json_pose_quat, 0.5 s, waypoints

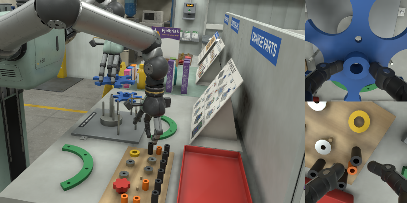R 588 -193 74, 0 0 -100, -53 85 0, 30, tips 0 -25 145, 23 102 129, 0 23 147, -23 102 129. L 395 17 216, 0 1 -100, 4 100 1, 31, tips 0 25 144, 23 -78 145, 0 -23 146, -23 -79 145. Base. Camera 704 -1021 495, -13 93 -34, 98 16 6
{"right": {"position": [0.588, -0.193, 0.074], "rotation": [0.000, 0.276, -0.961, 0.000], "gripper": 0.030, "thumb": [0.000, -0.025, 0.145], "index": [0.023, 0.102, 0.129], "middle": [0.000, 0.023, 0.147], "ring": [-0.023, 0.102, 0.129]}, "left": {"position": [0.395, 0.017, 0.216], "rotation": [0.002, 0.021, 1.000, 0.006], "gripper": 0.031, "thumb": [0.000, 0.025, 0.144], "index": [0.023, -0.078, 0.145], "middle": [0.000, -0.023, 0.146], "ring": [-0.023, -0.079, 0.145]}, "base": [0.000, 0.000, 0.000]}

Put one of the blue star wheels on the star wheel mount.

{"right": {"position": [0.589, -0.193, 0.074], "index": [0.023, 0.103, 0.130], "ring": [-0.023, 0.103, 0.130]}, "left": {"position": [0.389, 0.006, 0.124], "rotation": [0.001, 0.001, 1.000, -0.001], "gripper": 0.016, "thumb": [0.000, 0.014, 0.141], "middle": [0.000, -0.006, 0.140], "ring": [-0.023, -0.078, 0.145]}}
